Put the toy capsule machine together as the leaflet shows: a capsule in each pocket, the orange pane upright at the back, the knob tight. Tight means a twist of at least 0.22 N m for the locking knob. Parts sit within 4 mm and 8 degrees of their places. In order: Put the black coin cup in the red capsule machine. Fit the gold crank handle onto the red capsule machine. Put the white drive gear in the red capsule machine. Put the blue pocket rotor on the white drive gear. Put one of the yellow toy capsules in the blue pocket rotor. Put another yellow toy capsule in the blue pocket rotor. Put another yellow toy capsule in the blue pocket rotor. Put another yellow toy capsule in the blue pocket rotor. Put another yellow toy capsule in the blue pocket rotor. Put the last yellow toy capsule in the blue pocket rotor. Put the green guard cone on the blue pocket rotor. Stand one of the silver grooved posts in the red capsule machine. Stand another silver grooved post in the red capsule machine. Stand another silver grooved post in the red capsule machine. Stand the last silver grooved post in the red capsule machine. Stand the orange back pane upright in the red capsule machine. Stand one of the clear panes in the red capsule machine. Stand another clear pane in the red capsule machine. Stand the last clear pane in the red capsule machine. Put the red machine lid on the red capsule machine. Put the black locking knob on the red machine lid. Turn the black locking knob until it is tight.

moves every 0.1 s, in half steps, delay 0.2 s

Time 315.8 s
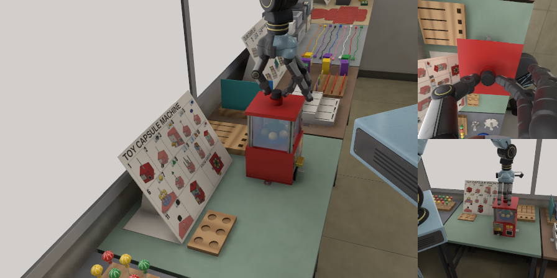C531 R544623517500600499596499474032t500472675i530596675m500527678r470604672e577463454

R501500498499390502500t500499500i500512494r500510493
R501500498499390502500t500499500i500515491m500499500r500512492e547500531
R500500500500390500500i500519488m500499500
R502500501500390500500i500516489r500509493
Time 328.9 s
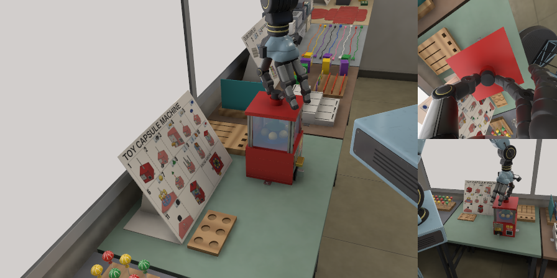C531 R544624516500600499559499420025t500475675i530595676m500523678r470602674e568466448

hold
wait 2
R500500500500500500500
hold
hold
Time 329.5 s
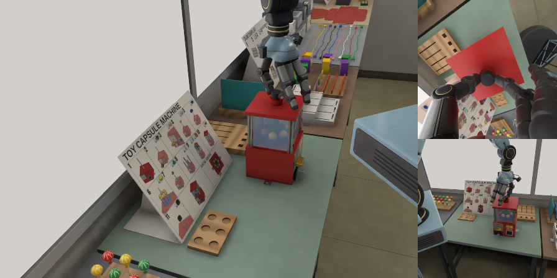C531 R544624516500600499559500419025t500475675i530595676m500523678r470602674e568465448

hold
R500500500498496499500t500515495m500475490
R501500503498492499500t500506498m500490497r500502499
R501500503498488499500t500499500m500500501r500501500
R502500501500478500500m500501500
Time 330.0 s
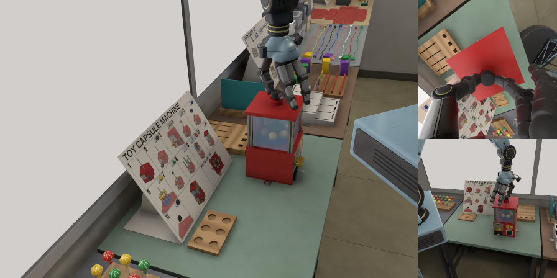C531 R544624516500600499559500419025t500475675i530595676m500523678r470602674e568465448

R502500501500444500500t500499500
R502502501500410500500t500499500r500499500
R502500501500392500500t500497500i500506497m500502499r500504498
R500500500500388500500t500495500m500503499r500503499
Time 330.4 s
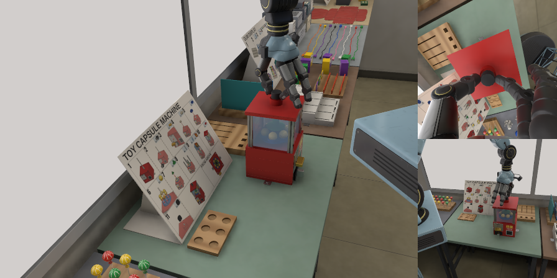C531 R544624517500600499573499432030t500474675i530595676m500526679r470603674e569465450

R499498497500390500500t500496500i500505498m500504499r500504498
R500500500499390502500t500498500i500509495m500502500r500506496
R500500500499390502500i500514491r500512491
R502500501499390502500i500518488r500510493e549498532
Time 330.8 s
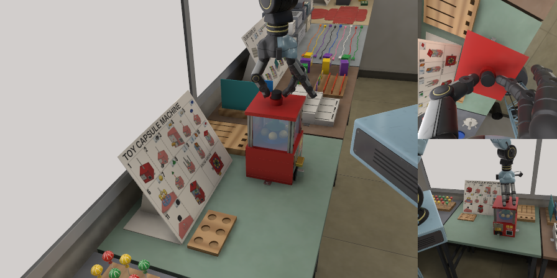C531 R544624517501600499600499503036t500470675i530600674m500529678r470606671e577464455

R501500498500390500500i500517489r500507495
R501500498500390500500i500512491r500511491
R501500498499392502500r500509492
R502500501499392502500i500503497r500505495
